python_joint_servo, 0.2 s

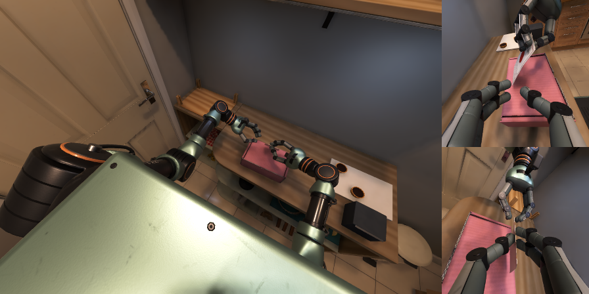R joints 6 -7 94 54 -70 -26, 553 -7 187, 43 81 -39, 74 -6 67, 0, tips 0 -8 146, 12 7 147, -12 6 147. L joints 26 6 67 64 -86 -11, 586 87 157, 12 -85 -51, -97 0 -24, 14, tips 0 16 145, 12 -15 147, -12 -15 146. Torso joints 837. Base. Camera 115 35 765, 47 25 -85, 48 -88 0
right.servo_j([0.108, -0.117, 1.641, 0.941, -1.220, -0.447])
right.gripper.move(0.000)
right.move_thumb(0.000, -0.008, 0.146)
right.move_index(0.012, 0.007, 0.147)
right.move_middle(-0.012, 0.006, 0.147)
left.servo_j([0.457, 0.098, 1.161, 1.114, -1.504, -0.191])
left.gripper.move(0.014)
left.move_thumb(0.000, 0.016, 0.145)
left.move_index(0.012, -0.015, 0.147)
left.move_middle(-0.012, -0.015, 0.146)
torso.move(0.837)
base.move(0.000, 0.000, 0.000)

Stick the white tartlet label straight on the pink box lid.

right.servo_j([0.110, -0.117, 1.637, 0.941, -1.218, -0.449])
right.move_thumb(0.000, -0.005, 0.145)
right.move_index(0.012, 0.005, 0.146)
right.move_middle(-0.012, 0.004, 0.146)
left.servo_j([0.458, 0.099, 1.159, 1.115, -1.504, -0.192])
left.move_middle(-0.012, -0.015, 0.147)
